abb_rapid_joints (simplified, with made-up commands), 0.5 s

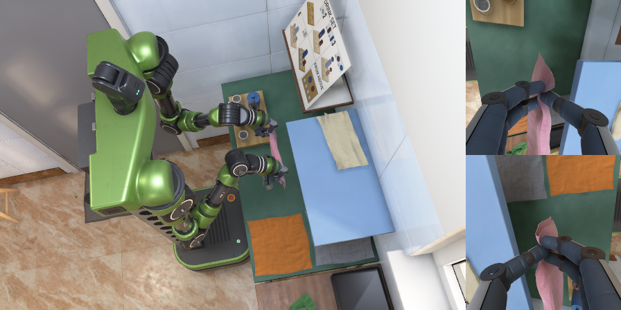R joints -33 -12 144 -30 -81 -154, 421 -98 379, 32 -1 -95, -95 6 -32, 0, tips 0 -3 141, 12 6 144, -12 7 144. L joints -31 -12 144 -25 -78 -158, 422 96 378, 32 -1 -95, 95 -3 32, 0, tips 0 4 141, 12 -6 144, -12 -7 144. Torso joints 758. Base. Camera 350 -612 1825, -6 40 -91, 98 -16 -13
T_ROB_R: MoveAbsJ [-32.6,-11.5,143.9,-30.4,-80.6,-153.8], v10, fine, tool0;
T_ROB_R: g_MoveTo 0.0;
T_ROB_R: Set_thumb [0.0,-3.2,140.9];
T_ROB_R: Set_index [11.5,5.9,143.9];
T_ROB_R: Set_middle [-11.5,6.6,144.2];
T_ROB_L: MoveAbsJ [-30.7,-12.4,144.3,-25.0,-77.9,-158.5], v10, fine, tool0;
T_ROB_L: g_MoveTo 0.0;
T_ROB_L: Set_thumb [0.0,4.5,140.7];
T_ROB_L: Set_index [11.5,-6.0,144.0];
T_ROB_L: Set_middle [-11.5,-6.7,144.2];
Set_torso [758.4];
Set_base [0.0,0.0,0.0];

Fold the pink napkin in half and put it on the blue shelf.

T_ROB_R: MoveAbsJ [-25.2,9.7,144.6,-22.6,-107.0,-167.0], v200, fine, tool0;
T_ROB_R: Set_thumb [0.0,11.5,132.7];
T_ROB_R: Set_index [11.5,-7.9,136.9];
T_ROB_R: Set_middle [-11.5,-7.7,137.3];
T_ROB_L: MoveAbsJ [-26.9,10.0,143.9,-19.3,-106.2,-169.1], v200, fine, tool0;
T_ROB_L: Set_thumb [0.0,-9.2,132.9];
T_ROB_L: Set_index [11.5,7.4,137.4];
T_ROB_L: Set_middle [-11.5,7.0,137.7];
Set_base [0.1,0.0,0.0];
